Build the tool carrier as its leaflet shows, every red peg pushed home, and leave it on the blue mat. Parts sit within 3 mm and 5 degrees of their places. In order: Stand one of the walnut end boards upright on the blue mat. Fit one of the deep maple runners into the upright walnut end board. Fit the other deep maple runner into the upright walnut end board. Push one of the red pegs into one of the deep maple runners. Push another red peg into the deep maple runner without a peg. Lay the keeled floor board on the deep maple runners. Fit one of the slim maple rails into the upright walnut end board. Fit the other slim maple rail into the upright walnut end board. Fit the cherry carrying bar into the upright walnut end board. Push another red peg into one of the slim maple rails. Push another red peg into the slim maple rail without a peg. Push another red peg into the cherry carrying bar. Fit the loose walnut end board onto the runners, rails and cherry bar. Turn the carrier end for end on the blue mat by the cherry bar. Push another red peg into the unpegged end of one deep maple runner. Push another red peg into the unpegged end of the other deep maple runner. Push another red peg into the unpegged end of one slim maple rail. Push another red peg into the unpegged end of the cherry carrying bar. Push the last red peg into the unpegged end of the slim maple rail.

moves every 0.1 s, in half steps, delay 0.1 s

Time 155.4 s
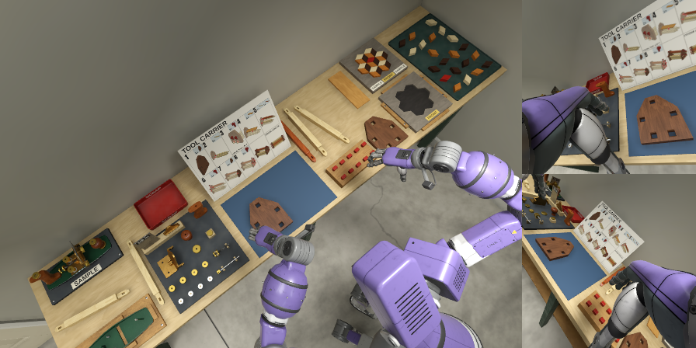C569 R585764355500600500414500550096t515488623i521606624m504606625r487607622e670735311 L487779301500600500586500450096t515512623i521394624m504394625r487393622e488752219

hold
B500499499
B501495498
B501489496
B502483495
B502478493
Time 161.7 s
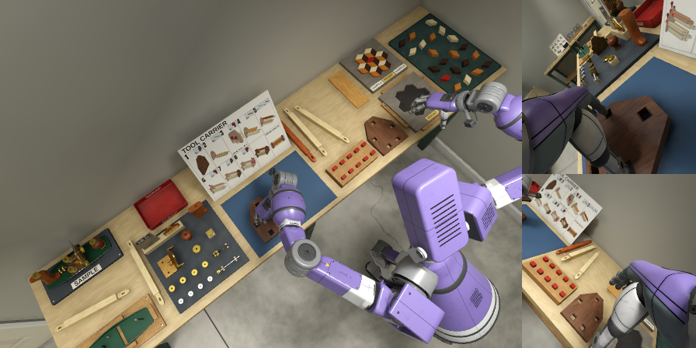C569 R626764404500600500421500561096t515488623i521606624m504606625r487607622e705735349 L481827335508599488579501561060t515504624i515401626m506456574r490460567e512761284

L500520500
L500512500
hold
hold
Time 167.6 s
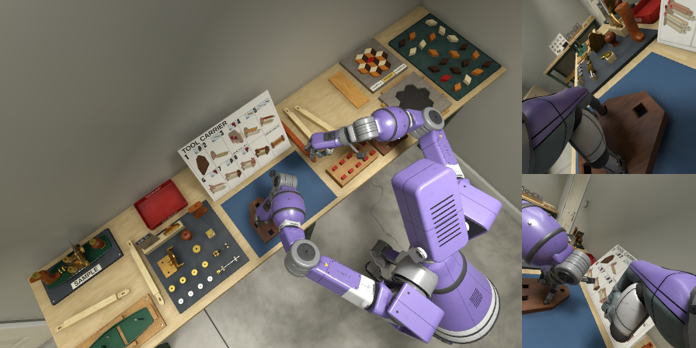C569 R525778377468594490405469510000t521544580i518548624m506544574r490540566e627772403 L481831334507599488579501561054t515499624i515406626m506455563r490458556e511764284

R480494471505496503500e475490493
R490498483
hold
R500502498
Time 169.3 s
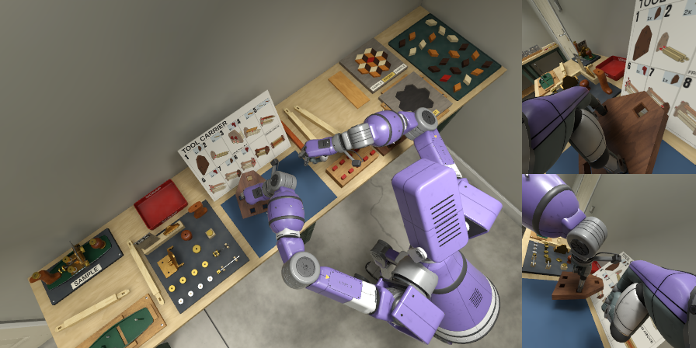C569 R520776370467594492406467505000t521544580i518548624m506544574r490540566e621771402 L470807351495598521596498530054t515499624i515406626m506455563r490458556e510752274

L501476564545542506500
L514480559545542502500
L526486553544542498500
L535490546546544496500
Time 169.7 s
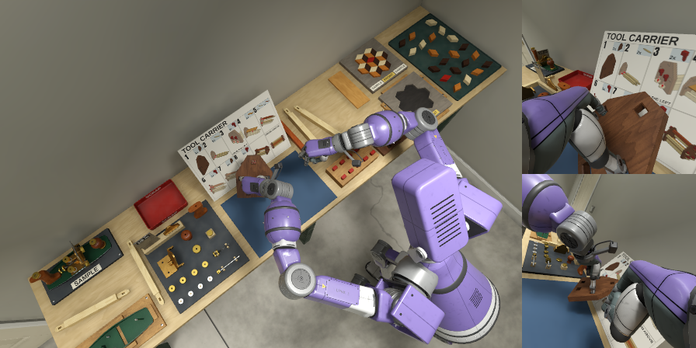C569 R520776370467594492406467505000t521544580i518548624m506544574r490540566e621771402 L471801367504585553600498496054t515499624i515406626m506455563r490458556e507755267

L544494538545544492500
L552500527545542488500e488540461
L559504518542542484500e491542465
L567512505540542480500e493542465
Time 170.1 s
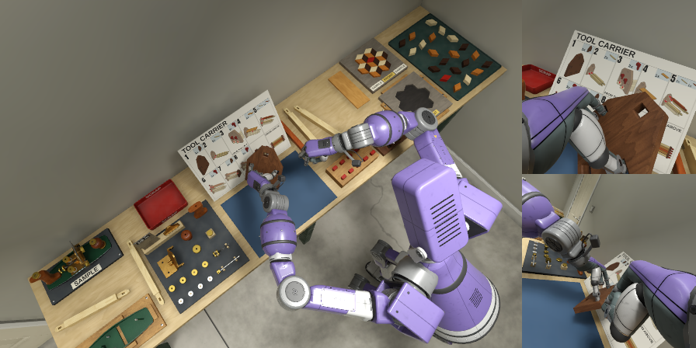C569 R520776370467594492406467505000t521544580i518548624m506544574r490540566e621771402 L481799375528565571594498466054t514499624i515406626m506455563r490458556e504764259

L570520494537540479500t504463497r500499500e495554464
L568524482533536477500e499584462
L567530474531534477500e507622463
L570534466529536476500
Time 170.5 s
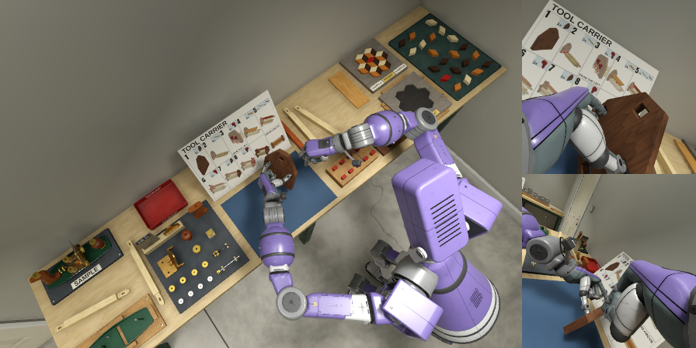C569 R520776370467594492406467505000t521544580i518548624m506544574r490540566e621770402 L496803373556541573580496440054t515499624i515406626m506455563r490457556e503775251

L575536461529536474500
L569540462527534476500
L545542473520522485500
L522536487511512492500
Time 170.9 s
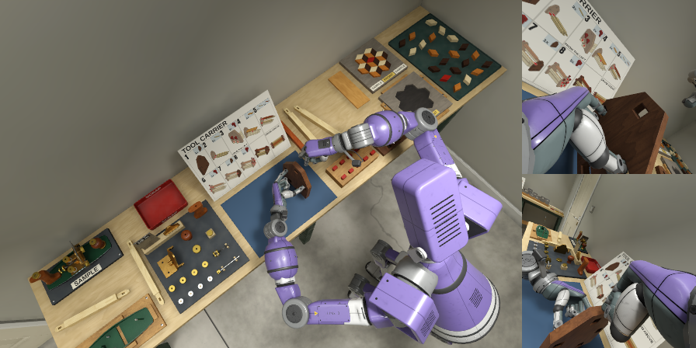C569 R520776370467594492406467505000t521544580i518548624m506544574r490540566e621771402 L511809366576517563564497423054t515499625i515406626m506455563r490457556e509803245

hold
hold
L500500500
hold
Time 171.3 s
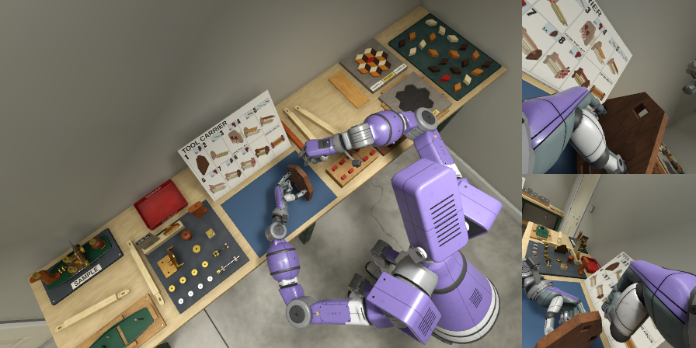C569 R520776370467594492406467505000t521544580i518548624m506544574r490540566e621771402 L513813365578514561561499421054t515499625i514406626m506455563r490457556e513811245

R498508498 L500504500502500500500
R491522491 L502510500504500497500
R484536486 L502516498504502497500
R480544485 L502516498
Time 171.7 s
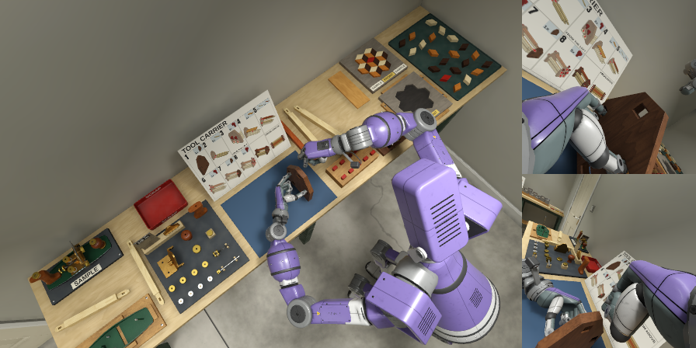C569 R519779368467594492406467505000t521544580i518548624m506544574r490540566e620772402 L513814365579512561561499421054t515499625i514406626m506455563r490457556e513812245

R484546490 L500510500
R493544493
R498540498
R500532500
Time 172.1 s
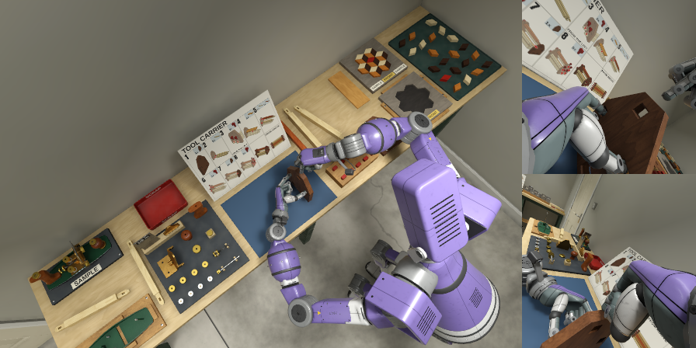C569 R516787367467594492406467505000t521544580i518548624m506544574r490540566e618776401 L513816364579512560561500420054t515499625i514406626m506455563r490457556e515814246

R500520500
R500510500
Ri499500500
hold
R500508502
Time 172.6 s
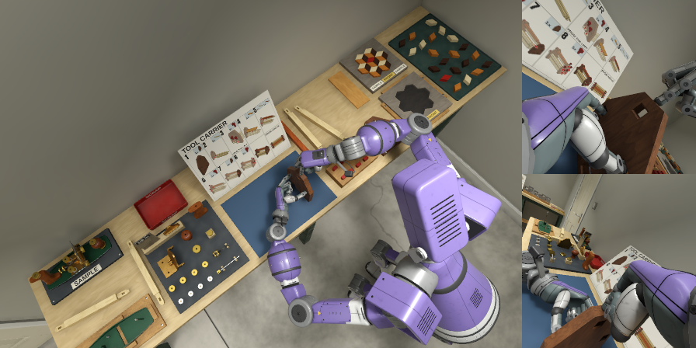C569 R516791366466594492406466505000t521544580i517548624m506544574r490540566e619779401 L513816364579512560561499420054t514499624i514406626m506455563r490457556e515814246

L500500500t501479500i501520501
L500502500t500498500i500502500
Lt500501500i500499500
Lt500501500i500499500
Lt500501500i500499500
Lt500502500i500499500
Lt500503500i500498500
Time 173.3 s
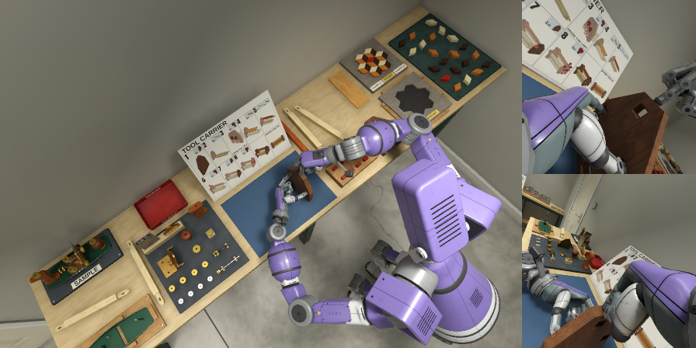C569 R516791366466594492406466505000t521544580i517548625m506544574r490540566e619779401 L513816364579511560561500420058t514502624i514403625m506455563r490457556e515814246

hold
L498502500
L493502495
Ri500501500 L484500490
L477500483
L473500480t500501500m500500501r500501501
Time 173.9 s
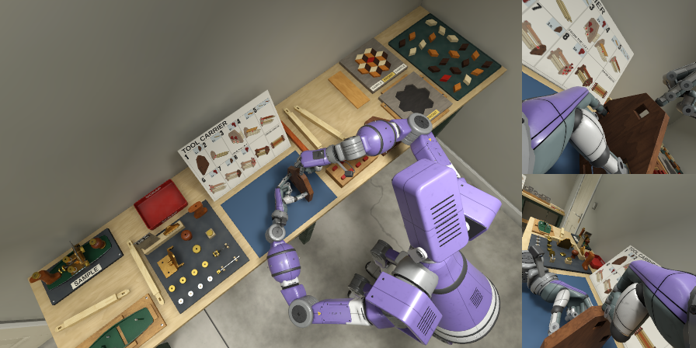C569 R516791366466594492406466505000t521544580i517547624m506544574r490540566e619779401 L512817363579512560560499420062t515505624i514401625m506455563r490457556e515815245

L466500476t500502500i501500500m500501505r500502505
R500506500i499501500 L464500475m500500506r500501505
R500494500 L473500482i501499500m500500506r500501505
R500478500i499502501e494480499 L489500491m500500506r500501505
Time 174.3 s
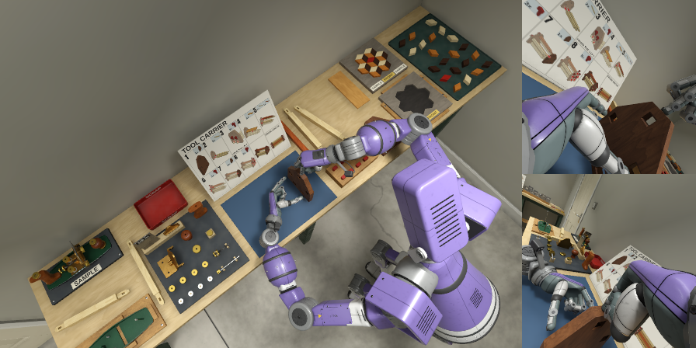C569 R516791367466594492406466505000t521544580i517546624m506544574r490540566e619779401 L506816359579512560561500420063t514507624i515401625m506456567r490458560e515814243

R500466500e494474499 Lm500501505r500501504
R500464500i500502501 Lt501500500r500501503
R500476500
Lm500500501
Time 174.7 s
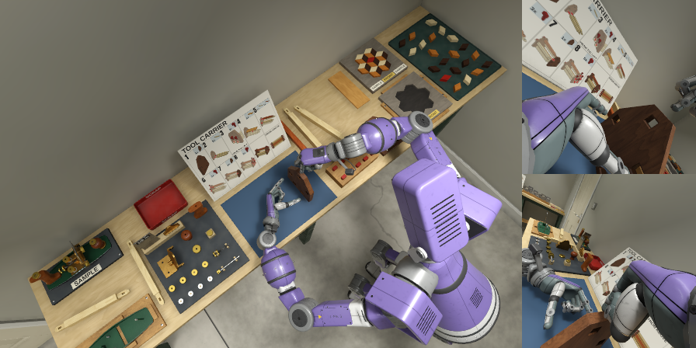C569 R516786367467594492406467505000t521544580i517547624m506544574r490540566e618775401 L504816357579512560561500420064t515507624i515400625m506456573r490460565e515814243

hold
hold
hold
Lt500501500i502498500m499500510
Lt500503499i505496499m499488532
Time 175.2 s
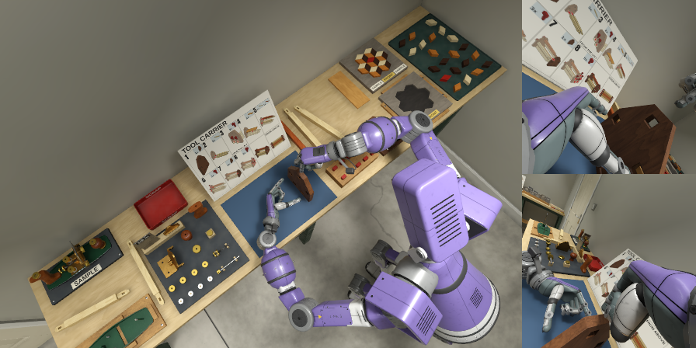C569 R516785367467594492406467505000t521544580i518548625m506544574r490540566e618774401 L504816358579512560561499420064t515507624i515400625m506457575r490460566e515814243

Lt500504499i507495499m499460547
Lt500504499i506495499m501447538
Li504496499m501452517
Lm501472502
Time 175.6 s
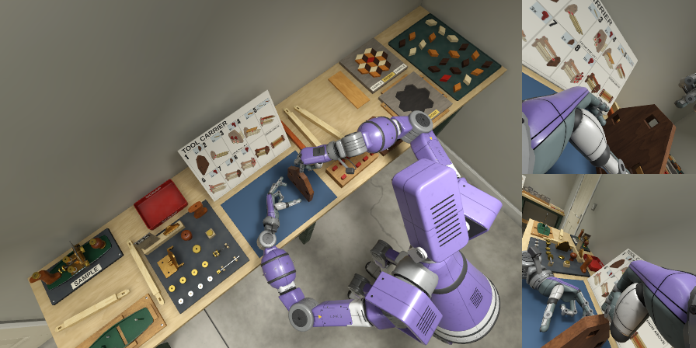C569 R516785367467594492406467505000t521544580i518548625m506544574r490540566e618774401 L504816358579512560561499420092t515511623i523395625m506413626r490460566e515814243

hold
hold
R516496512500504498500 L490496489495506507500t500491501i500505501m500505500
R536492523499510496500 L479490479490512518500t500485501i500510501m500511500
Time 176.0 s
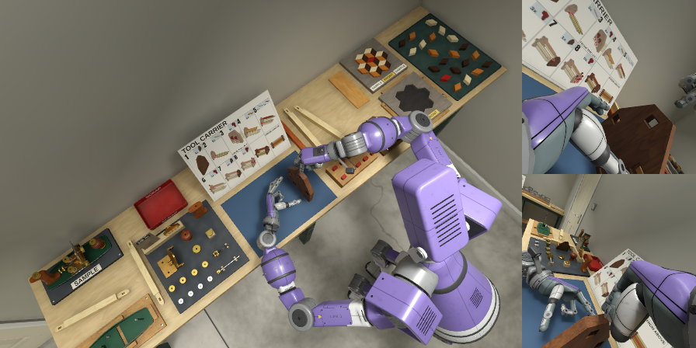C569 R516785367467594492406467505000t521544580i518548625m506544574r490540566e618774401 L504816357579512560560499420096t515512623i524395624m506394625r490460566e515814243

R558486538497516494500 L465480467484518529500t500485501i500512501m500512500
R573486548495518491500 L460476459479522535500t500488500i500511500m500512500
R585482557494522489500 L455472452478526542500t500487500i500511500m500512500
R591480560494524489500e584482508 L452472448476528546500t500486500i500511500m500512500
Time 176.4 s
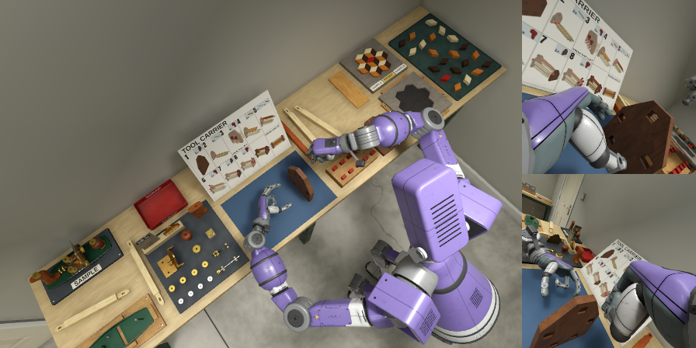C569 R527783374470595493405471515000t521544580i518548625m506544574r490540566e628773403 L498814351582532548551501414072t515495624i524408626m506408625r490460566e510805244

R594480562494524489500e587480504 L450472446478530547500t500494500i500511500m500512500e474428518
R591482560494524489500 L452472446481530549500t500497500i500510500m500507500
R587482556495522491500 L452472448485530551500t500498500i500505500m500505500
R580484553495520491500 L454474448487530550500i500504500m500503500
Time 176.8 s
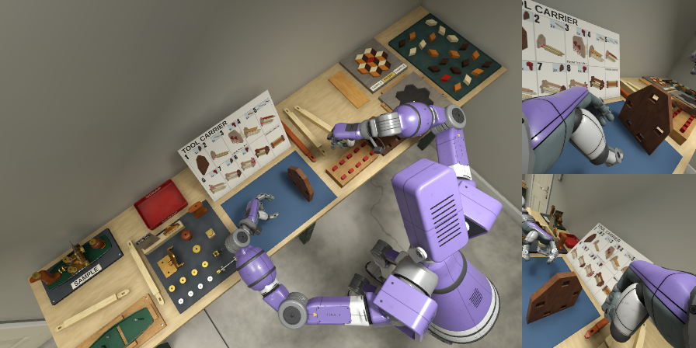C569 R548778388476597494408480534000t521544580i518548625m506544574r490540566e645770404 L487809337571567522529501404046t515484624i524423626m506422625r490460566e505792247

R565486543495516493500 L459478449489528548500t500501500m500501500
R545490532497512492500 L461478451490526546500t500492499i500506499m500505499r500500499
R522494515 L470484462493520535500t500498500i500500499m500501500r500500501
R507498505500502498500 L478488473496516527500t500494499i500502499m500503499r500499500
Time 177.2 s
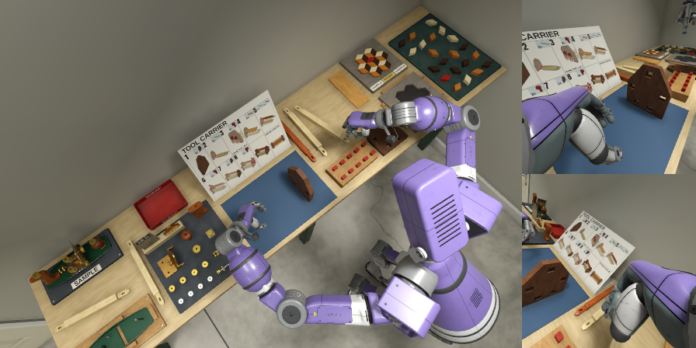C569 R560776396480598493411485544000t521544580i518548625m506544574r490540566e656769403 L477805327547588505510500401037t515480624i524428625m506426625r490460565e503782248

L488494488498508514500t500502500i500497500m500499500r500500501
hold
L500500500i500498501
hold
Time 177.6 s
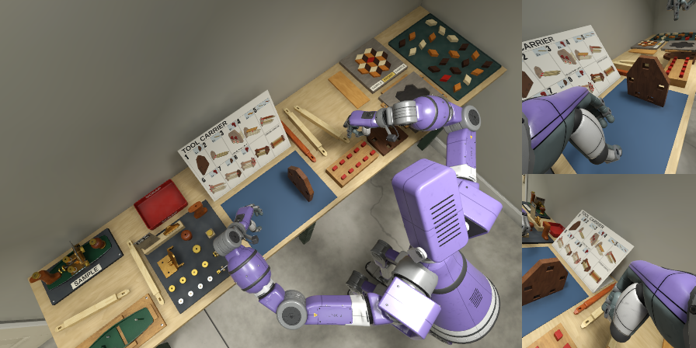C569 R561776396481598493412485544000t521544580i518548625m506544574r490540566e656769403 L475804324539592502505500400040t515480624i524425625m506426625r490460567e503780248

hold
L500500500 B501501494
B503503484
B506505471
B509507460
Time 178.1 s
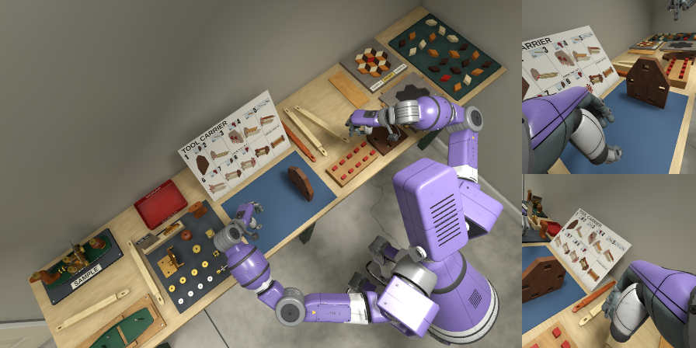C569 R563776398480598494413485547000t521544580i518548625m506544574r490540566e658769402 L475804328539592501503500400040t515481624i524425626m506426625r490460567e502780250

B512508449
B513509440
B515511433
B516512427
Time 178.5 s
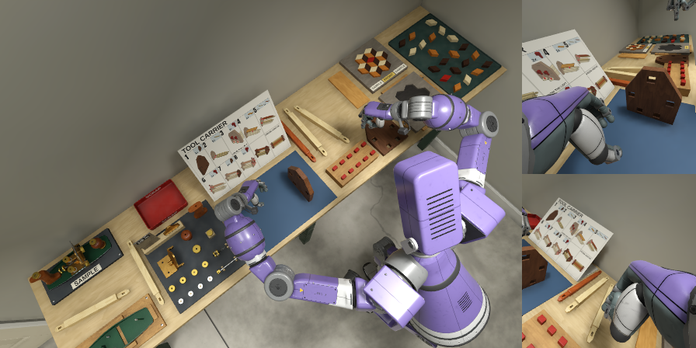C569 R574776405480598497420485558000t521544580i518548625m506544574r490540566e670769397 L478804347539592496490500401040t515481624i524425626m506426625r490460567e494780268

B517512421
B518512417
B518513417
B518513417
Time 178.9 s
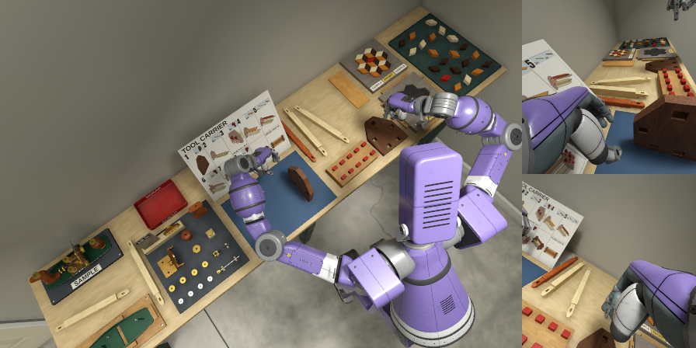C569 R599776415479598502436485576000t521544580i518548625m506544574r490540566e687769385 L491804383537592486465500406040t515481624i524425626m506426625r490460567e487780297

B517512421
B516511428
B515511433
B513510440
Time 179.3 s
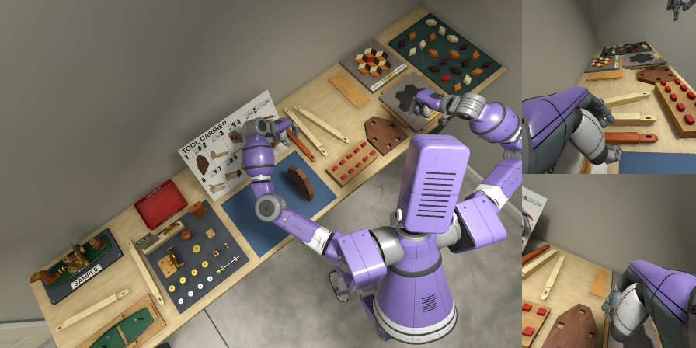C569 R622776419480598506455485588000t521544580i518548625m506544574r490540566e702769369 L510804411533592478445500416040t515481624i524425626m506426625r490460567e487780330

B511508450
B508506461
B506504471
B504503483
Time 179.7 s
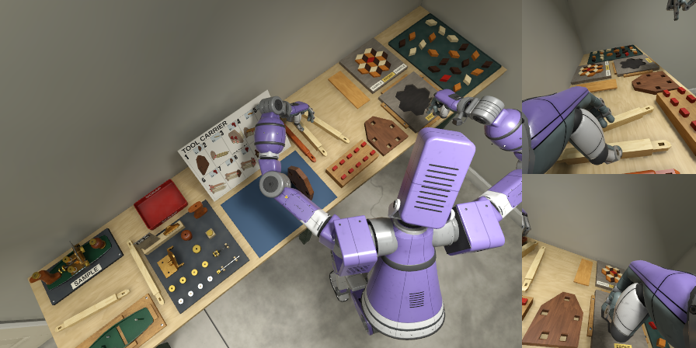C569 R635776418481598509466485593000t521544580i518548625m506544574r490540566e709769357 L523804425530592474435500424040t515481624i524425626m506426625r490460567e491780350

hold
hold
hold
hold
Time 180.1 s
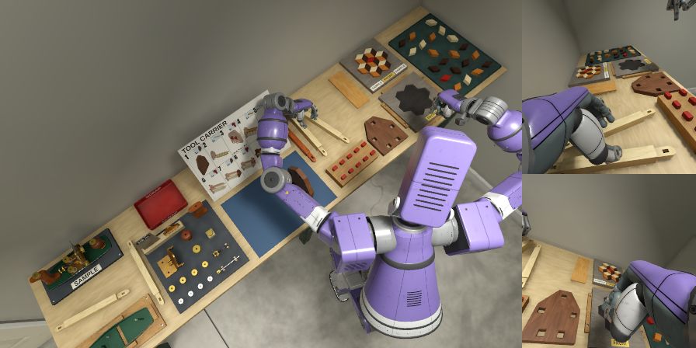C569 R638776418482598509469485594000t521544580i518548625m506544574r490540566e710769355 L526804428529592473433500426040t515481624i524425626m506426625r490460567e492780355

hold
hold
L496508503507504505500
L491516505514510512500
L485526506521516519500
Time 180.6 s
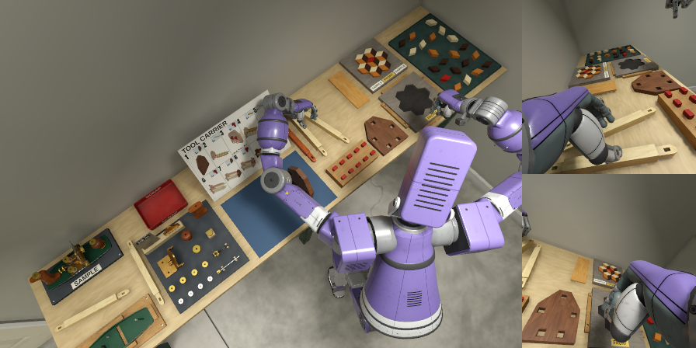C569 R638776418482598509469485594000t521544580i518548625m506544574r490540566e710769355 L526805429527593476431500427040t515481624i524425626m506426625r490460567e492780354

L483532508525520523500
L481542509528520524500
L483548508525520523500
L488550504516512516500
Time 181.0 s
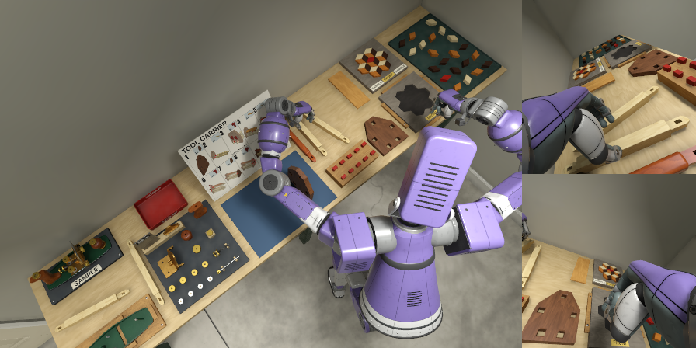C569 R638776418482598509469485594000t521544580i518548625m506544574r490540566e710769355 L522813431509599491422501437040t515481624i524425626m506426625r490460567e491782352

L494544501507506507500
L498526500
hold
hold
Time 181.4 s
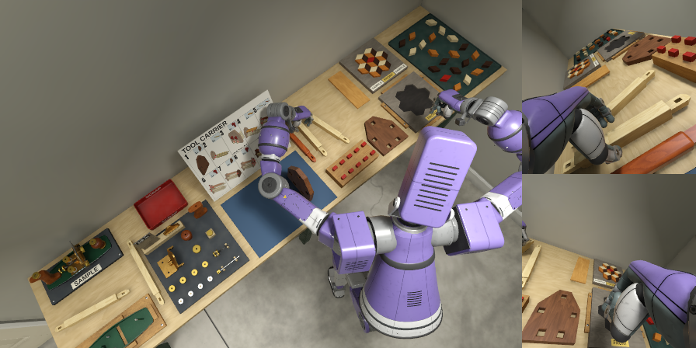C569 R638776418482598509469485594000t521544580i518548625m506544574r490540566e710769355 L520820432503600495419500441040t515481624i524425626m506426625r490460567e490786351

hold
L508514503
L517526506500502500500
L517534506
L511530505
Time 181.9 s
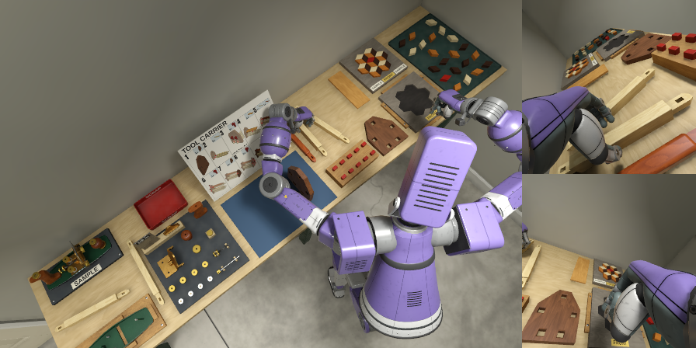C569 R638776418482598509469485594000t521544580i518548625m506544574r490540566e710769355 L522824432503600495419500442040t515481624i524425626m506426625r490460567e490787351

L504528501
L502524500
L500514500
hold
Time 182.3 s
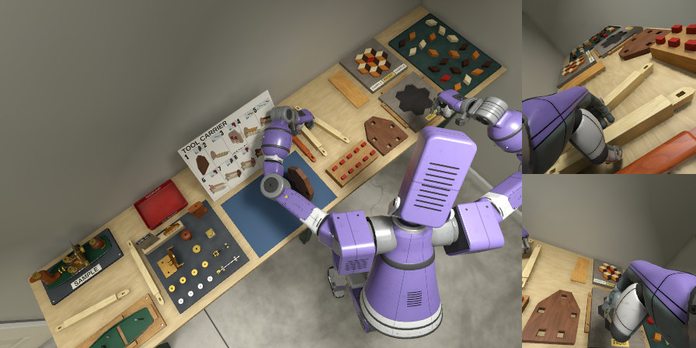C569 R638776418482598509469485594000t521544580i518548625m506544574r490540566e710769355 L523829433503600495419500442040t515481624i524425626m506426625r490460567e491790351

hold
hold
Lt502486501i498506501m498507502
Lt502480498i498514497m498513495
Lt503476496i499514497m499513495
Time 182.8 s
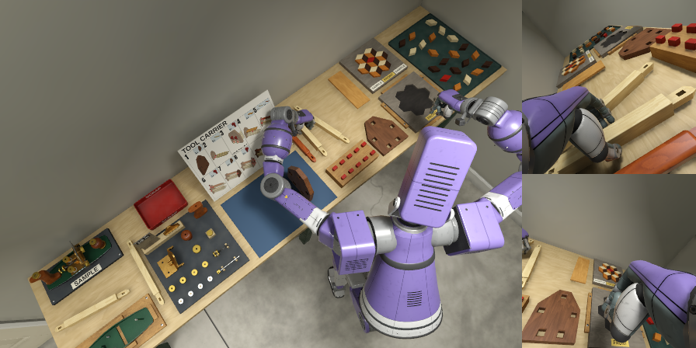C569 R638776418482598509469485594000t521544580i518548625m506544574r490540566e710769355 L523829433503600495419500442036t515478624i523427626m506427626r490460567e491790351

Lt504472490i499514496m500513494
Lt503472490i500513496m500512494
Lt501471489
Lt500471488
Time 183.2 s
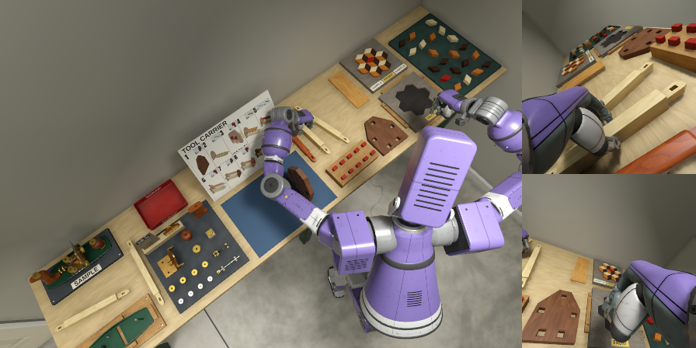C569 R638776418482598509469485594000t521544580i518548625m506544574r490540566e710769355 L523829433503600495419500442018t518468625i523434625m504435623r490460567e491790351

hold
hold
L500476498e494482499
L501450496
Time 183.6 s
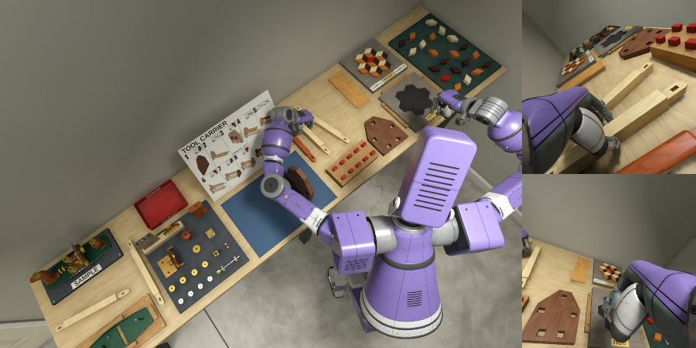C569 R638776418482598509469485594000t521544580i518548625m506544574r490540566e710769355 L523829433503600495419500442018t518468625i523434625m503435622r490460567e491790351

L504420483500496500500
L509406466500492500500
L513394452500490500500
L518388441500488500500
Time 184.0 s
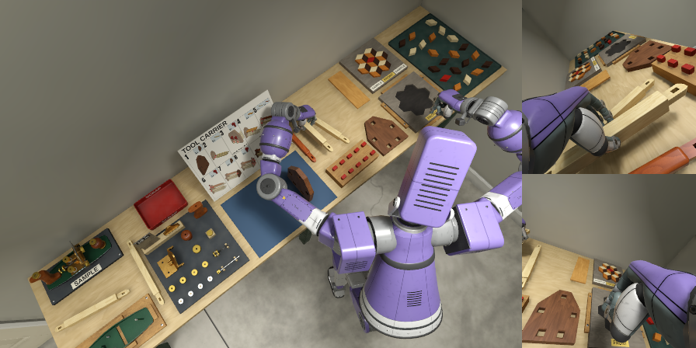C569 R638776418482598509469485594000t521544580i518548625m506544574r490540566e710769355 L525813428503600496421500439018t518468625i523434625m503435622r490460567e488784349

L519388437500486500500
L521388432500484500500e475454465
L518396429498482500500e477456463
L516400425498476498500e479456463
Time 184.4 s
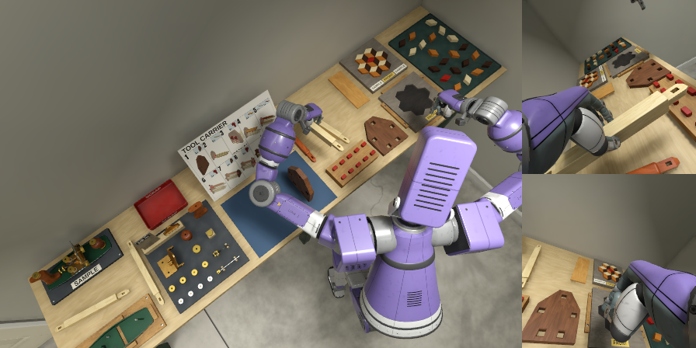C569 R638776418482598509469485594000t521544580i518548625m506544574r490540566e710769355 L529790415503600497428500431018t518468625i523434625m503435622r490460567e482776342

L506408430498468498500
L492416445498460498500
L475446481500462500500
L467476511500470500500
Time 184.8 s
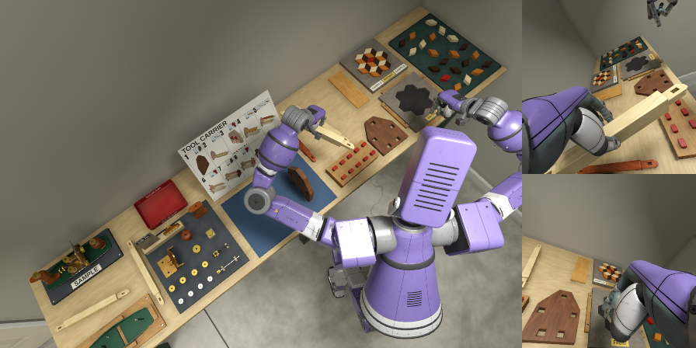C569 R638776418482598509469485594000t521544580i518548625m506544574r490540566e710769355 L529771402505600497447500415018t518468625i523434625m503435622r490460567e479767335

L474496518498484498500
hold
L500498502500500500500
hold
